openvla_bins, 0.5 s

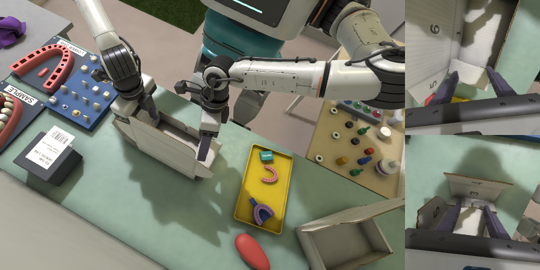R -175 -34 711, 2 46 89, 46 -79 40, 59. L 1 33 679, -14 65 75, 7 -74 66, 74. Camera 1541, 9 -40 -91

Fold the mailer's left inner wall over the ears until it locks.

128 129 129 128 128 129 117 130 126 118 166 89 84 148
